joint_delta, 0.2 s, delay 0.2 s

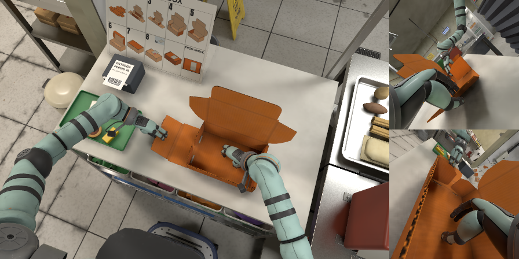R joints 31 29 -37 86 76 -64 -10, 478 -90 17, 4 6 -100, 50 86 7, 35, tips 13 15 104, 18 63 105, 3 63 105. L joints 36 41 -43 64 145 -76 -74, 465 169 34, 1 -45 -89, -2 89 -45, 12, tips 13 -27 104, 17 -51 105, 4 -51 105. Torso joints 355. Base. Camera 182 -88 978, 35 15 -93, 36 -93 -2

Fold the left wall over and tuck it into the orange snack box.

R491494502485501520472502t501498501i500500500m500500500 L502498500496501498500489t500495500i500507500m499505500 B500500500
